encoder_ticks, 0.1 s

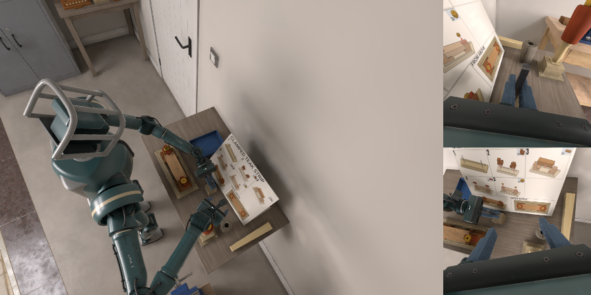R joints 75 101 -79 131 -98 47 12, 398 -352 1101, 57 24 -79, 38 -93 0, 80. L joints 47 -2 -76 50 -55 34 -89, 465 -216 902, 2 -94 -35, -100 -1 -1, 8. Torso joints 503. Base. Camera 179 -541 2189, 31 35 -88, 86 -50 10
2899,3197,1145,3544,936,2585,2182,80,2585,2024,1182,2622,1417,2436,1032,8,503,0,0,2048

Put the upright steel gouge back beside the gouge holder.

2899,3197,1145,3543,936,2585,2182,80,2584,2021,1185,2615,1419,2442,1025,0,503,0,0,2048
